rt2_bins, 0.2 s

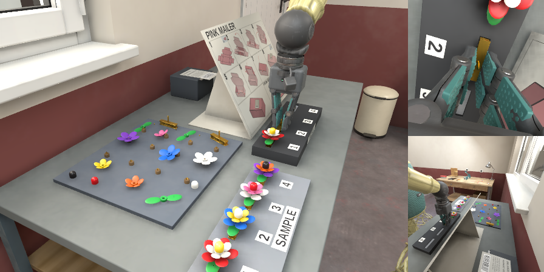R 505 -244 46, 0 1 -100, 95 -31 -1, 12. Base. Camera 594 529 404, 13 -87 -48, -99 -16 1

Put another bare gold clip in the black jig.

0 128 129 128 126 128 128 195 128 128 128
